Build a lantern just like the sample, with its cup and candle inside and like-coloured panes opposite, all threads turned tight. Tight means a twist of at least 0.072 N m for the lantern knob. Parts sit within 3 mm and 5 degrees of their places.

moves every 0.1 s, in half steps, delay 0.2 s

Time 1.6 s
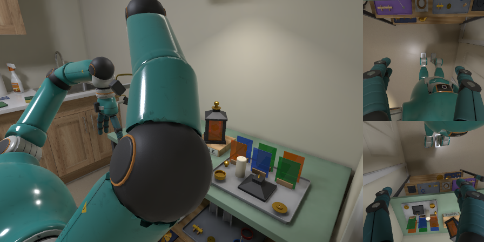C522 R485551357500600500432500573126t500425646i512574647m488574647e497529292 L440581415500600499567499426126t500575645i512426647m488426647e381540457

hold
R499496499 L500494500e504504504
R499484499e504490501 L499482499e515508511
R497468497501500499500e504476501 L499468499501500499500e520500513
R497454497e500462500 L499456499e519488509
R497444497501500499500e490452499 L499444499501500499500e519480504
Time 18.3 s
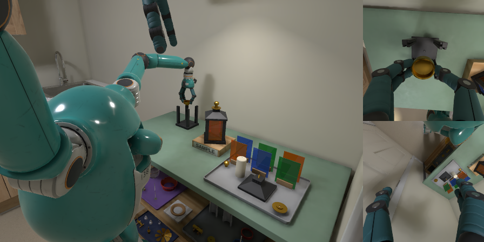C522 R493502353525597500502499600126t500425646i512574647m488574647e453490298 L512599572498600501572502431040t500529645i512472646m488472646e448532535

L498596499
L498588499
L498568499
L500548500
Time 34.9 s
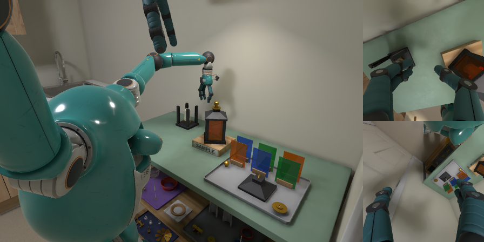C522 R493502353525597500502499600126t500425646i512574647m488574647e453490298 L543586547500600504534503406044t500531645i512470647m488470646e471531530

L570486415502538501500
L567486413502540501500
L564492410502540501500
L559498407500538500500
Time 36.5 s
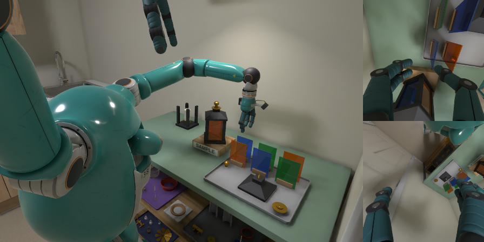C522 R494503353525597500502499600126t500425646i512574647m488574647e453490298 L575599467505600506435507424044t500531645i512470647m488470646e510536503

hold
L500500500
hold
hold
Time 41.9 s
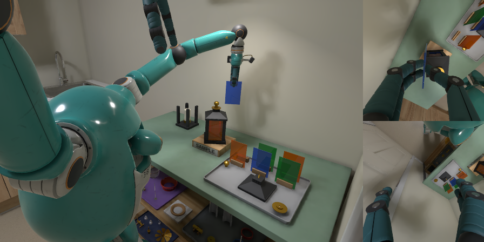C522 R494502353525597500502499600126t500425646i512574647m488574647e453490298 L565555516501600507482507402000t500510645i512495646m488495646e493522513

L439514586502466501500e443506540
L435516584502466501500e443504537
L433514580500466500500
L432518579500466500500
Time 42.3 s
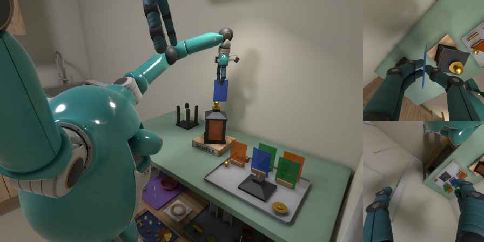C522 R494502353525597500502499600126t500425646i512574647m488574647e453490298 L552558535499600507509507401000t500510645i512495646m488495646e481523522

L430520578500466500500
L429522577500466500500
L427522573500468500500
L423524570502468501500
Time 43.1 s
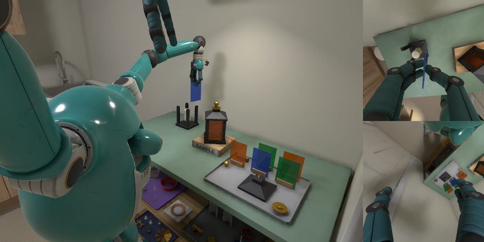C522 R494502353525597500502499600126t500425646i512574647m488574647e453490298 L519568567496600506556507417000t500510645i512495646m488495646e456529533

L437522548502474501500
L454516536502482501500
L471512523500488500500
L484506511
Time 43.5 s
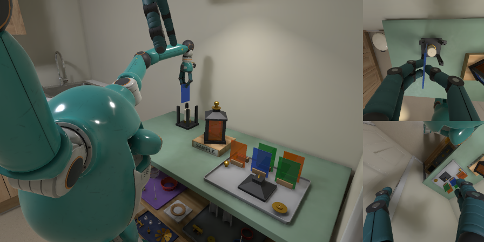C522 R493502353525597500502499600126t500425646i512574647m488574647e453490298 L506573578494600505570507429000t500510645i512495646m488495646e448531534

L495500504
hold
hold
hold
hold
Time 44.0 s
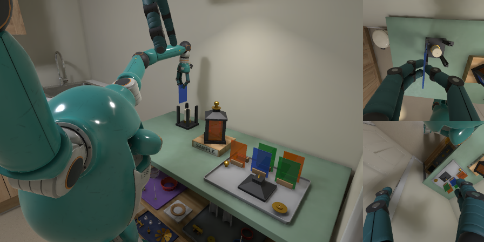C522 R494502353525597500502499600126t500425646i512574647m488574647e453490298 L504574580494600505572507431000t500510645i512495646m488495646e447531534

hold
L500508497
L498518496
L497518498
L498516499
L500514500
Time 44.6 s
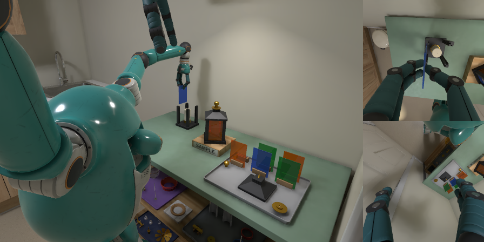C522 R494502353525597500502499600126t500425646i512574647m488574647e453490298 L504577579494600505572507431000t500510645i512495646m488495646e446531535

L500512500i500511495m500512494
L500508500
hold
hold
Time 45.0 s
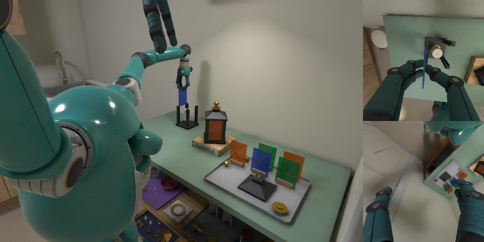C522 R494502353525597500502499600126t500425646i512574647m488574647e453490298 L503580579494600505572507431000t500510645i512495646m488495646e446532535

hold
L500524500
L500550500499500502500
L497570500
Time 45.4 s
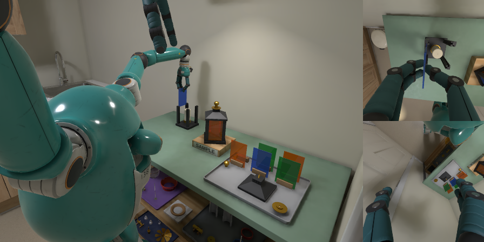C522 R494502353525597500502499600126t500425646i512574647m488574647e453490298 L504582579495600505572507431000t500510645i512495646m488495646e445532535

L500580500
L498580499500502500500
L498570499
L500552500
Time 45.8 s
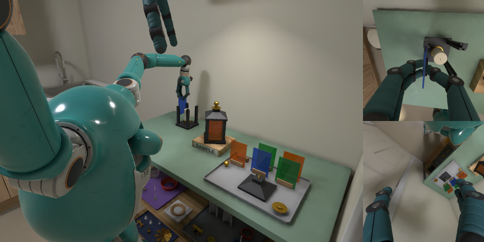C522 R494503353525597500502499600126t500425646i512574647m488574647e453490298 L503598579493600504572508431000t500510645i512495646m488495646e446533535

L500536500
L500522500
L498516499
L500510500
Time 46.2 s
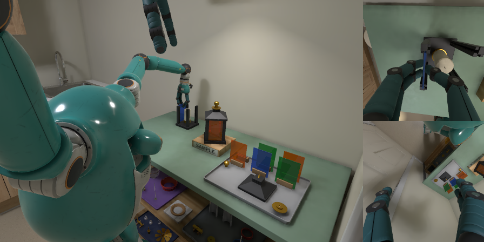C522 R494502353525597500502499600126t500425646i512574647m488574647e453490298 L503607579493600504572508431000t500510645i512495646m488495646e447533535

hold
L500502500
hold
Lt500489495i500508497m500509496
Lt500496499i500503499m500503499
L500500500t500501500i500499500m500499500
L500498500t500502500i500498500m500498500
Lt500503500i500497500m500497500
L500498500t500504500i500496500m500496500
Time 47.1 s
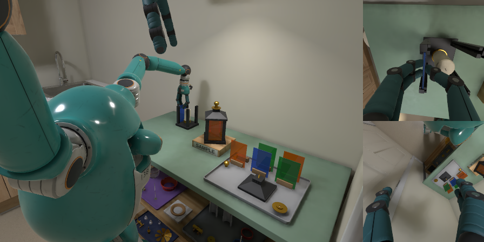C522 R494503353524597500502499600126t500425646i512574647m488574647e453490298 L503608579493600504571508431000t500511645i512493647m488493647e447533535

L500494500t500512500i500486500m500486500
L500472500i500486500m500486500
L501448496500498500500
L503436470500490500500
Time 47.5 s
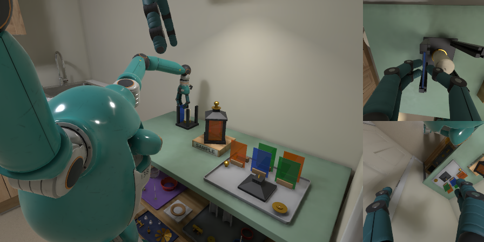C522 R494502353525597500502499600126t500425646i512574647m488574647e453490298 L503607579493600504571508430017t500519645i512485647m488485647e447533535

L504436441500484500500
L505440422500476500500
L508446412500472500500
L510454406500470500500
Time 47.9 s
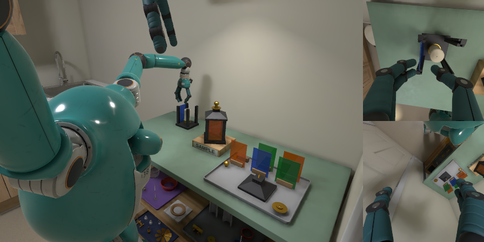C522 R494502353525597500502499600126t500425646i512574647m488574647e453490298 L504593571494600504577507437029t500524645i512477647m488477647e440531534

L514456403499470502500
L517460403499468502500e502504501
L519462400497468500500
L521466401498468499500
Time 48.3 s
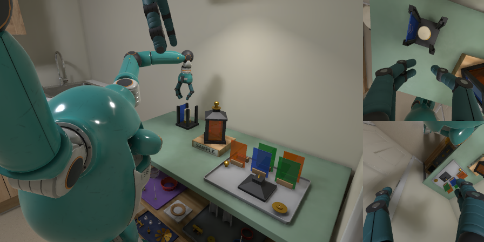C522 R493502353525597500502499600126t500425646i512574647m488574647e453490298 L506583550493600503590508456030t500524645i512477647m488477647e438531534

L522468402500468500500
L526472400499468502500
L529476400497466500500
L531480401498466499500
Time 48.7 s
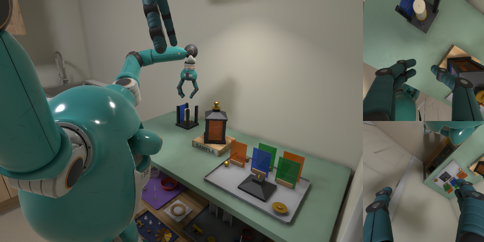C522 R493502353525597500502499600126t500425646i512574647m488574647e453490298 L511575528493600501597507479030t500524645i512477647m488477647e443530534

L534484403500466500500
L538490401500464500500
L542494402500464500500
L546502404498464499500e574490480
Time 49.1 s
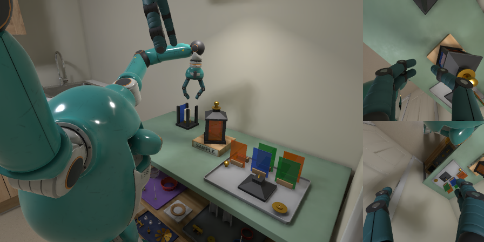C522 R493502353525597500502499600126t500425646i512574647m488574647e453490298 L518571506493600499600507504030t500524645i512477647m488477647e456528533

L550510408498466499500e578490475
L554518413500466500500e580492469
L558528418500466500500e581494465
L563536425498468499500e577502463
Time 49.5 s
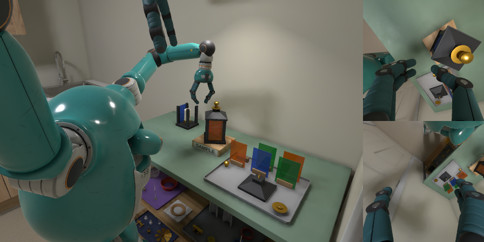C522 R493502353525597500502499600126t500425646i512574647m488574647e453490298 L528572485493600497595507530030t500524645i512477647m488477647e474527527

L567546430498470499500e577510460
L567550435500472497500
L567558443501474498500
L570562449500474500500
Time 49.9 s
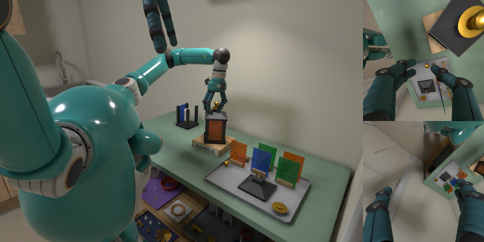C522 R493502353525597500502499600126t500425646i512574647m488574647e453490298 L542581469494600496585508552030t500524645i512477647m488477647e491528518

L569564454498476499500
L561560461500480497500
L552550466501482498500
L538536476501486498500
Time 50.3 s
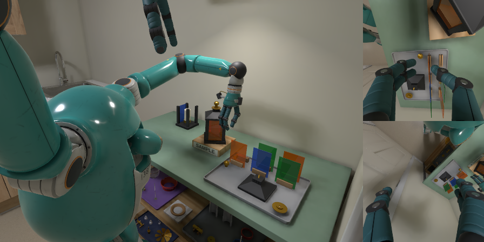C522 R494503353525597500502499600126t500425646i512574647m488574647e453490298 L557594458494600495574508567030t500524645i512477647m488477647e505534508

L526524482498492499500
L513512492
hold
hold
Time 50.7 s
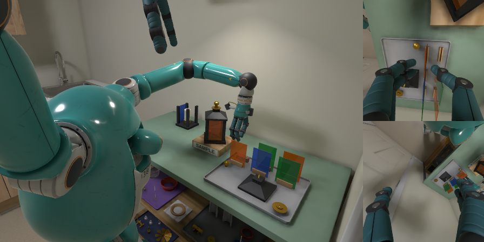C522 R494502353525597500502499600126t500425646i512574647m488574647e453490298 L565601453494600494568508573030t500524645i512477647m488477647e510537503

hold
hold
L500520500501498498500t500496501i500506500m500505500
L499538502
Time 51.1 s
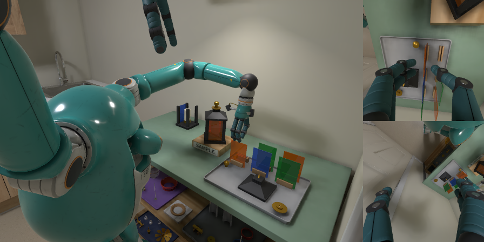C522 R494502353525597500502499600126t500425646i512574647m488574647e453490298 L565601453495600494568508573030t500524645i512477647m488477647e509537503

L497542500t500496500i500506500m500505500
L500534500t500494500i500506500m500505500
L500520500t500494500i500506500m500505500
Lt500495500i500506500m500505500
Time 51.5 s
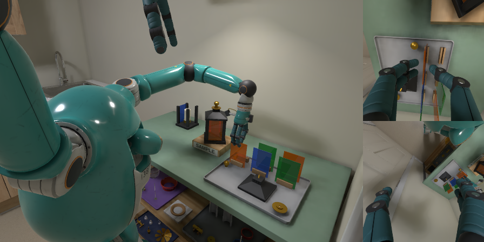C522 R494503353525597500502499600126t500425646i512574647m488574647e453490298 L565609453496600495568507573018t500519646i512484647m488483647e510541503

Lt500494500i500506500m500505500
Lt500494500i500506500m500505500
Lt500494500i500506500m500506500
Lt500494500i500505500m500506500
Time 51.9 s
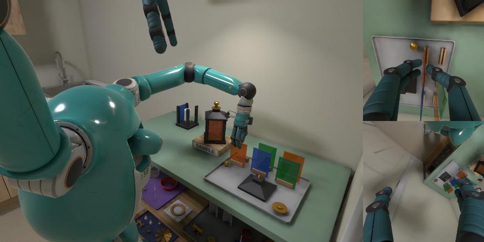C522 R493502353525597500502499600126t500425646i512574647m488574647e453490298 L565610453496600495568507573005t500511646i512491647m488489647e510541503

Lt500499499i500501499m500506499
Lt500494497i500506497m500504498
Lt500488494i500511495m500507496
Lt500483491i500514493m500510494
Li500513494
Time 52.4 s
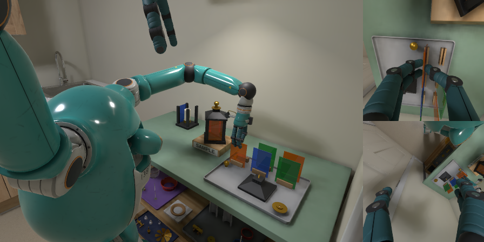C522 R494503353525597500502499600126t500425646i512574647m488574647e453490298 L565610453496600495568507573000t500509646i512493647m488493647e510541503

Lt500484492m500511495
Li500513494
L500496500
L500482500e500484497
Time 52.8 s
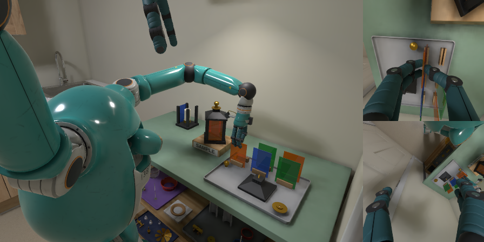C522 R494502353525597500502499600126t500425646i512574647m488574647e453490298 L565610453496600495567507573000t500508645i512494647m488493646e510541503

L501464498
L501450498
L500442500
L502440501
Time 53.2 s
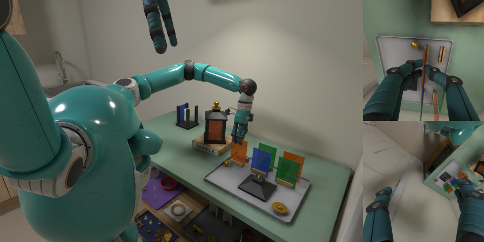C522 R494502353525597500502499600126t500425646i512574647m488574647e453490298 L565603453496600495568507573000t500508645i512494647m488493646e509537503

L500446500502500501500
L499468502
L500488500
hold
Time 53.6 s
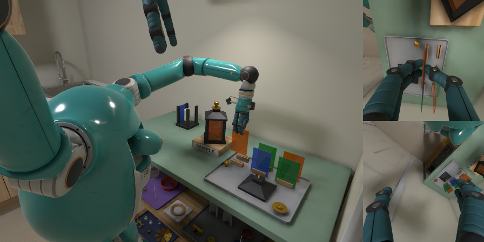C522 R493502353525597500502499600126t500425646i512574647m488574647e453490298 L565593453495600495568507573000t500508645i512494647m488493646e509533502

hold
L484480508
L464460518
L443444530
L430440538
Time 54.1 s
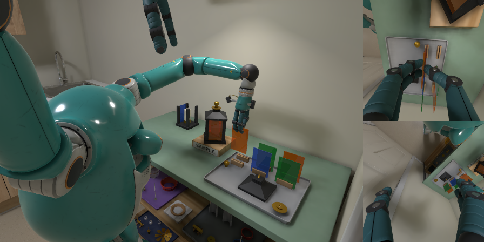C522 R494503353524597500502499600126t500425646i512574647m488574647e453490298 L563590454495600495568507573000t500508645i512494647m488493646e506531505

L424438543
L422440545
L423442550
L424444556
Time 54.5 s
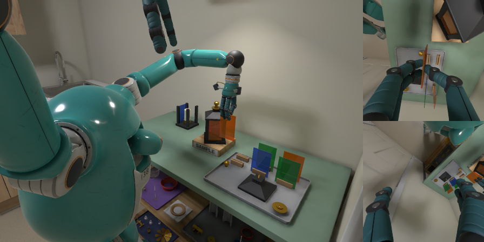C522 R494502353525597500502499600126t500425646i512574647m488574647e453490298 L547577463496600495568506573000t500508645i512494647m488493646e492525516

L428448561
L432452569
L437458578
L444464583
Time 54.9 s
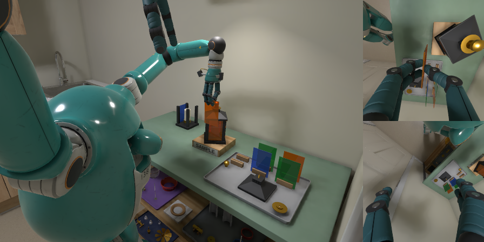C522 R494503353524597500502499600126t500425646i512574647m488574647e453490298 L531565475496600495568506573000t500508645i512494647m488493646e475524526

L451474590
L459482596
L467490602
L473496604
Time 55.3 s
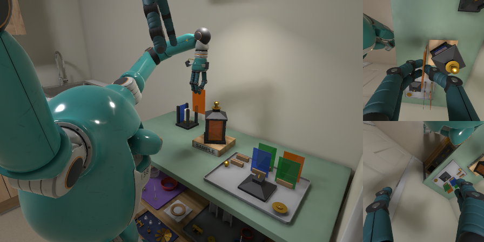C522 R494503353524597500502499600126t500425646i512574647m488574647e453490298 L519558494496600495568507573000t500508645i512494647m488493646e458526532

L480502605
L484506605
L490512607
L496516606
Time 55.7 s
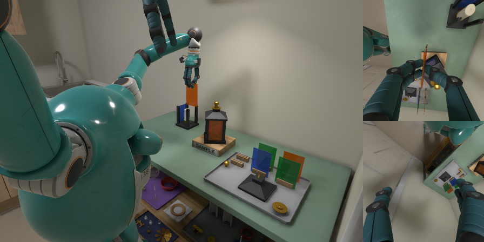C522 R494502353525597500502499600126t500425646i512574647m488574647e453490298 L514558517496600494568507573000t500508645i512494647m488493646e448529534

L500520604500500500500
L506522604
L510528604502500501500
L514532602
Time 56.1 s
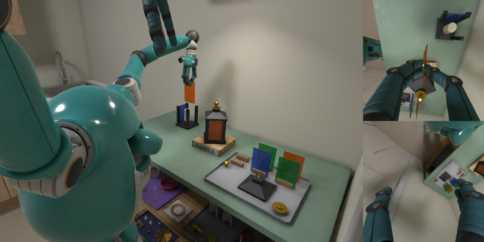C522 R494502353525597500502499600126t500425646i512574647m488574647e453490298 L513561541495600494568508573000t500508645i512494647m488493646e446529534

L518534600
L519534599
L519534589e564502490
L520530577
